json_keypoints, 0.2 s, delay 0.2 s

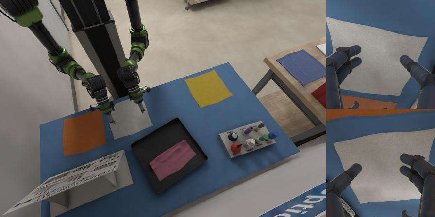R 416 -86 905, 0 0 -100, -100 7 0, 65, tips 0 -42 145, 12 41 147, -12 40 147. L 417 86 905, 0 0 -100, 100 7 0, 66, tips 0 42 145, 12 -41 146, -12 -41 147. Base. Camera 909 63 1738, -44 16 -88, 38 92 -3
{"right": {"points": [416.1, -85.4, 1025.3, 458.7, -88.6, 905.3, 373.7, -82.6, 905.2], "thumb": [0.0, -41.8, 145.4], "index": [11.5, 40.6, 146.8], "middle": [-11.5, 40.4, 146.5]}, "left": {"points": [416.6, 86.5, 1025.0, 459.8, 89.4, 905.1, 374.2, 83.2, 904.9], "thumb": [0.0, 42.0, 145.4], "index": [11.5, -40.9, 146.4], "middle": [-11.5, -40.7, 146.8]}, "base": [0.0, 0.0, 0.000]}

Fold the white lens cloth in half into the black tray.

{"right": {"points": [421.5, -82.4, 1023.7, 463.7, -86.0, 903.5, 378.4, -80.0, 903.8], "thumb": [0.0, -41.3, 145.4], "index": [11.5, 40.1, 146.8], "middle": [-11.5, 39.9, 146.6]}, "left": {"points": [421.4, 90.0, 1022.9, 464.1, 92.4, 902.8, 378.3, 86.2, 903.0], "thumb": [0.0, 41.4, 145.4], "index": [11.5, -40.3, 146.4], "middle": [-11.5, -41.1, 146.9]}, "base": [-15.4, -2.8, -0.021]}
